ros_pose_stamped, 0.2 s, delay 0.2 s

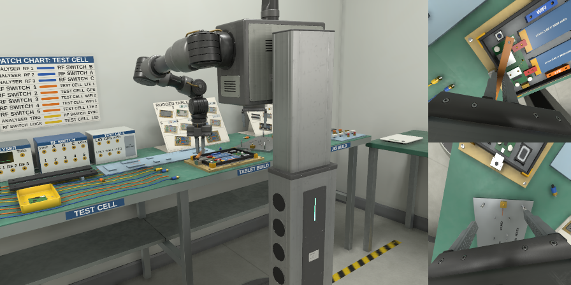R 493 -258 142, 0 0 -100, 72 69 0, 100. L 415 112 71, 0 1 -100, -64 -77 0, 13. Base. Camera -915 798 434, 85 -49 -21, -50 -86 -4
right_pose: {position: {x: 0.4926, y: -0.2577, z: 0.1420}, orientation: {x: 0.393, y: 0.920, z: -0.002, w: 0.001}}
right_gripper: {position: 0.1001}
left_pose: {position: {x: 0.4146, y: 0.1117, z: 0.0714}, orientation: {x: -0.940, y: 0.340, z: 0.002, w: 0.002}}
left_gripper: {position: 0.0128}
base: {forward: 0.0000, left: 0.0000, turn_left: 0.000}

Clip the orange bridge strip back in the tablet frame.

right_pose: {position: {x: 0.4922, y: -0.2576, z: 0.1422}, orientation: {x: 0.393, y: 0.920, z: -0.002, w: 0.001}}
left_pose: {position: {x: 0.4166, y: 0.0135, z: 0.0707}, orientation: {x: -0.806, y: 0.593, z: 0.001, w: 0.001}}
left_gripper: {position: 0.0005}
